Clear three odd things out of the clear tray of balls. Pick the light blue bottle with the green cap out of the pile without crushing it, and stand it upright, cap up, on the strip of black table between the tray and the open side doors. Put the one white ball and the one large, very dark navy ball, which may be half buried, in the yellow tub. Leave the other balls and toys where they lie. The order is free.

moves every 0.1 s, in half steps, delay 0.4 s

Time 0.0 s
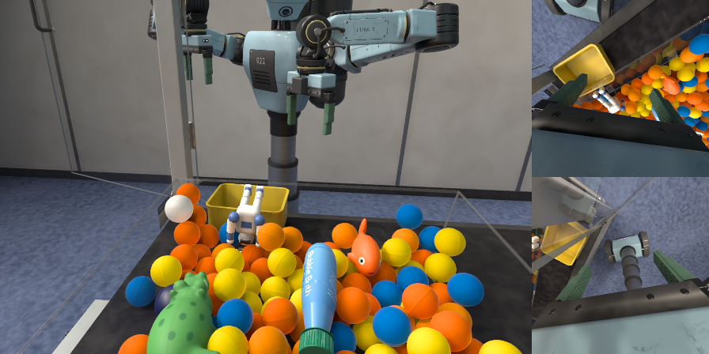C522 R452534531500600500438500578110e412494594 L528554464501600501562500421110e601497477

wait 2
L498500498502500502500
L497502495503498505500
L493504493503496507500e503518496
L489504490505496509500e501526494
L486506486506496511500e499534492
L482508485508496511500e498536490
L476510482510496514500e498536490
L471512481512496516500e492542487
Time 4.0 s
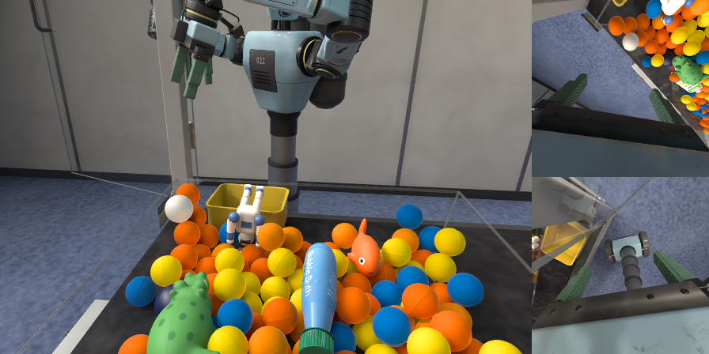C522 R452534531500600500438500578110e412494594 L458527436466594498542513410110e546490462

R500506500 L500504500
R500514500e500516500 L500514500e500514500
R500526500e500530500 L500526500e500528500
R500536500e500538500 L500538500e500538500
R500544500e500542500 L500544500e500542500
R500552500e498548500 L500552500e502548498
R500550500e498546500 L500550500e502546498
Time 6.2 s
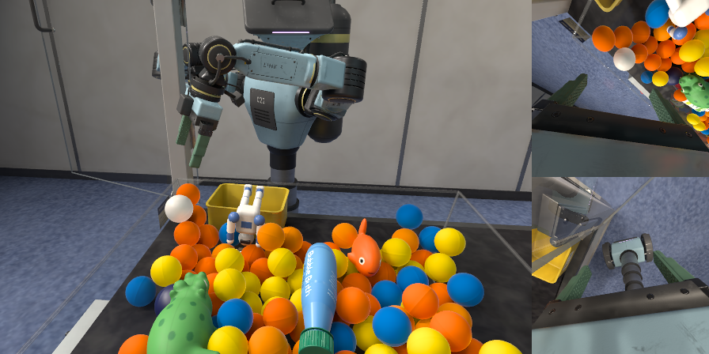C522 R452571531500600500438500579110e412532594 L458564436466594498542513410110e546528462

R500532500e502534500 L500532500e500536502
R500524500e504528501 L500522500e497530504
R500512500e502516500 L500512500
L500502500
hold
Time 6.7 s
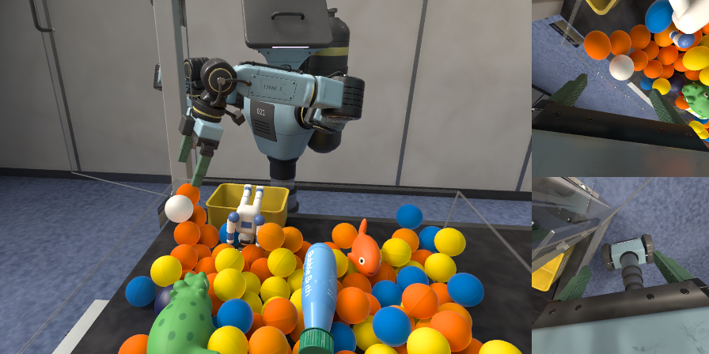C522 R452581531500600500438500579110e412542594 L458575436466594498542513410110e546538462

hold
hold
L500504500500500500497
L496512499
L492522499502500500497
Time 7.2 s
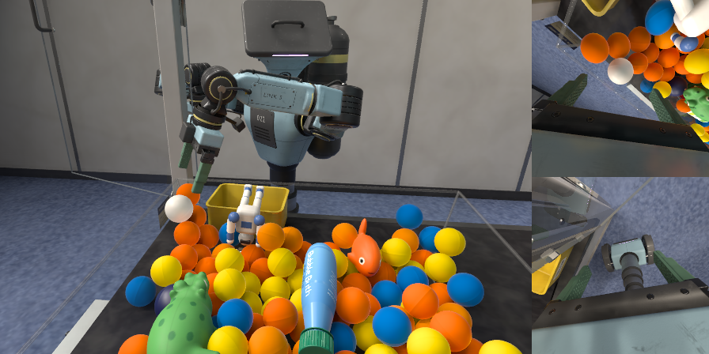C522 R452583531500600500438500578110e412544594 L458576436466594498542513410110e546540462

L484538498504498499500
L478554497504498499497
R500500500 L478558497
L482554497500500500497
L484544499
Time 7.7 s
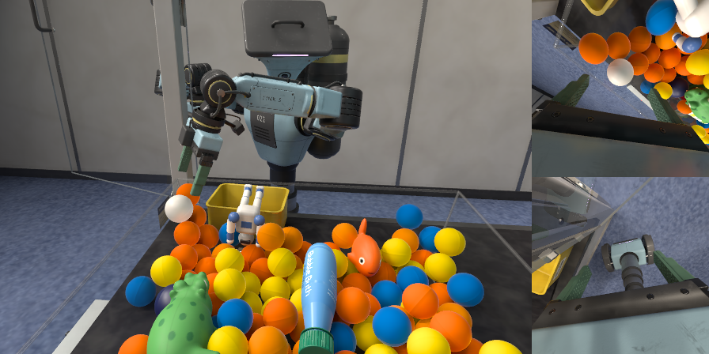C522 R452584531500600500438500578110e412544594 L457580436466594499542514410104e544542462

L486538500500500500497
L490526500
L494516499500500500497
L496508499
L498508500500498498497
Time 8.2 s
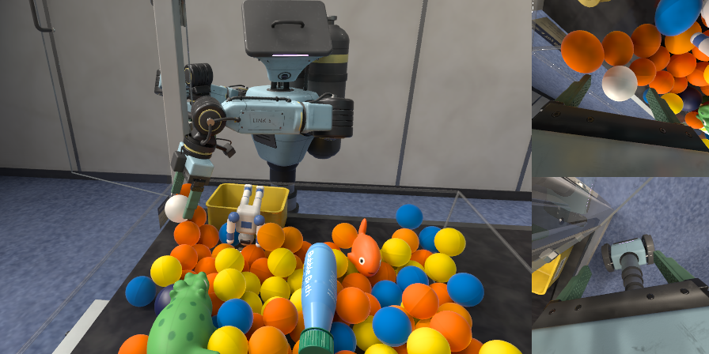C522 R452584532500600500438500579110e412544594 L452594436467594500543515411095e540548461

hold
L498506498500500498497
Le496496501
L498504498498498500497
hold
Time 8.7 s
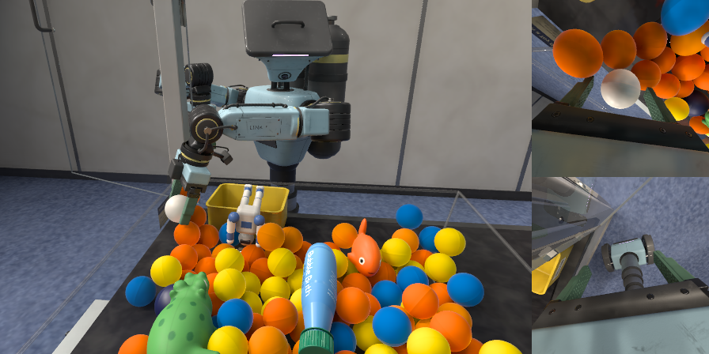C522 R452583532500600500438500578110e412544594 L451596436466594500542516411089e540548460

L500504498498498500497
hold
L500502500500500500497
hold
L500502500500500498497
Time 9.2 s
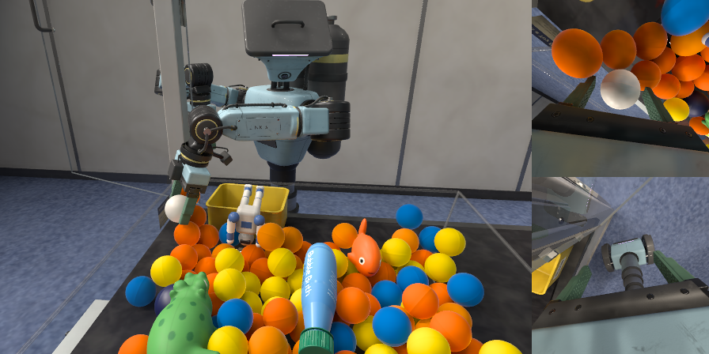C522 R452584532500600500438500578110e412544594 L451597436466594500543515411080e540548461

hold
L500500500500500500497
hold
L500500500500500500497
hold
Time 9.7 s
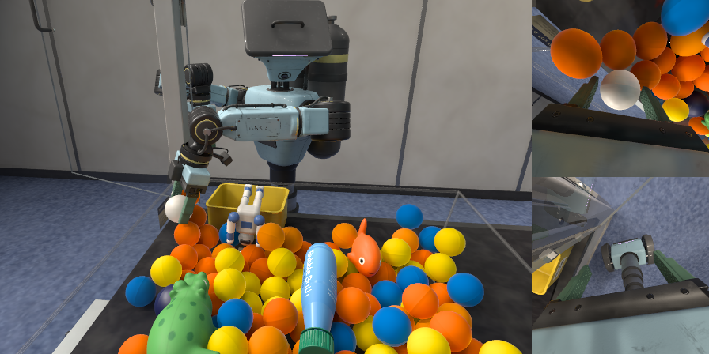C522 R452584531500600500438500578110e412544594 L451597436467594500543515411074e539548461

L498500500500500500497
hold
L500500500500500500497
hold
L500500500500500500497
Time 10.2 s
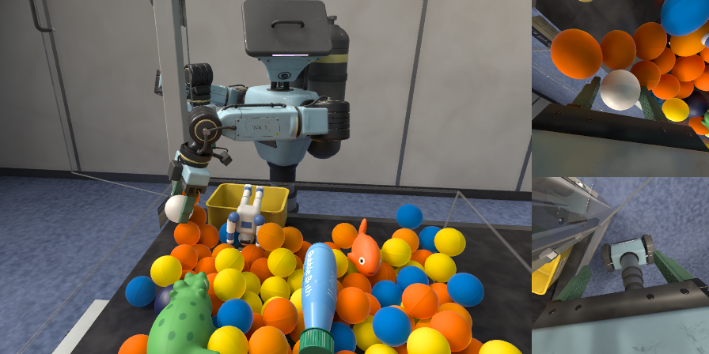C522 R452584532500600500438500579110e412544594 L451597436467594500543515411065e539548461

hold
hold
L502492500500500500497
L504478501
L508456499
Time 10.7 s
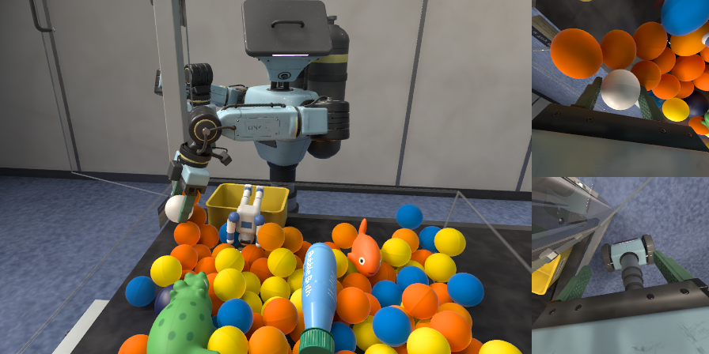C522 R452584531500600500438500578110e412544594 L451597436467594500543515411062e539548461

L512436500
L517424505500504500497e507466509
L522422514499512496500
L530442527493526491500
L535466538488540486500
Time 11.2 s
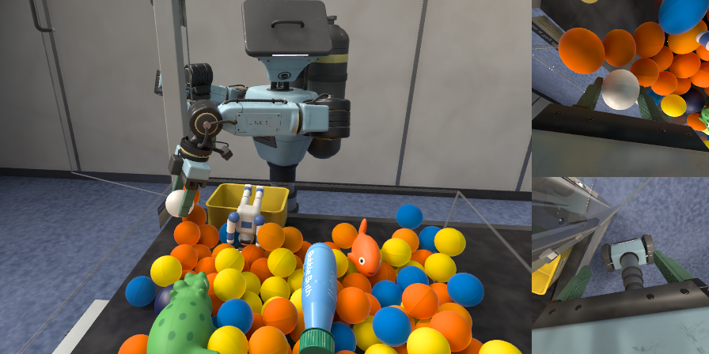C522 R452584531500600500438500578110e412544594 L452590435467594500543515411059e540545461

L539488547487550482500
L542498553485556477500
L544500553483558477500e518488503
L544500553485558479500e519484505
L542500553485558479500
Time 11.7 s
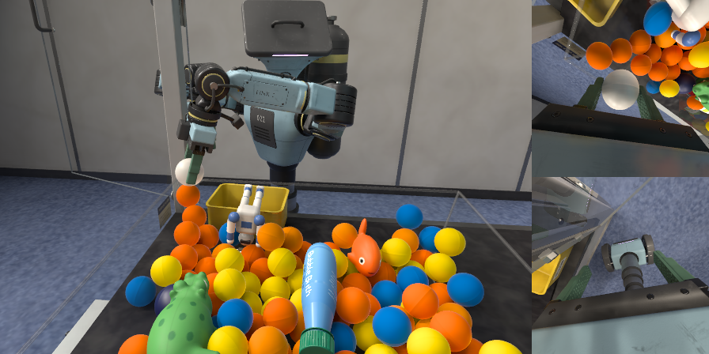C522 R452584532500600500438500579110e412544594 L459575441473596501526508404058e543539463

L543500551485558477500
L543498551485558477500
L543500551485558477500
L538508553485558477500e510490504
L532518554485556479500e505488505
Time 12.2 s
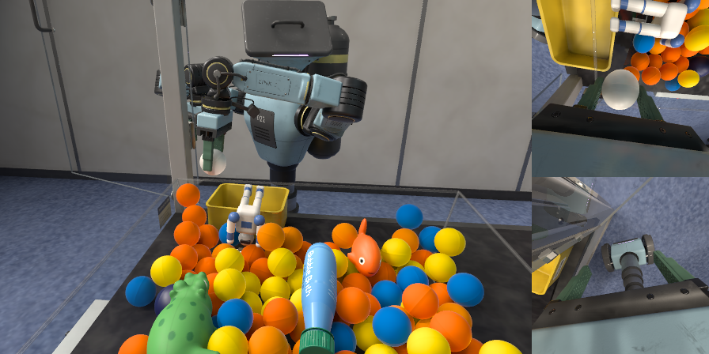C522 R452584531500600500438500578110e412544594 L472575456493600494467492406058e549536464

L524538554487550482500
L516560553489544482500
L508578540492532487500
L502586525495518493500
L500588510498508498500
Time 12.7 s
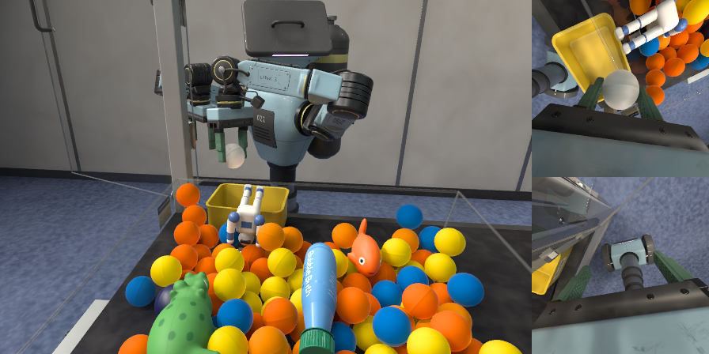C522 R452584531500600500438500578110e412544594 L481577469505598481425491435058e551534465

L500590500e490534488
L499588496502500500500e491530491
L498582498
L500570500
L500556498
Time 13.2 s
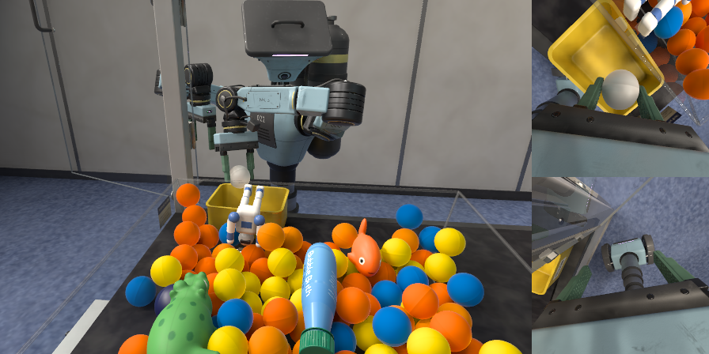C522 R452584532500600500438500578110e412544594 L484597478509596472410496457058e547540462

L498538498
L498522500
hold
hold
hold
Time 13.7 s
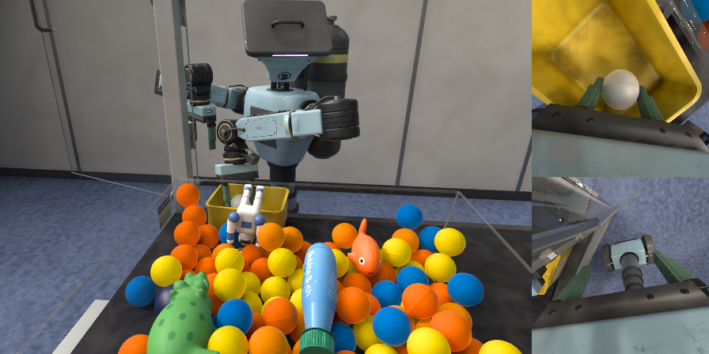C522 R452584531500600500438500579110e412544594 L484619478509596473410496457058e544549460

L500500500500500500515
hold
hold
hold
hold
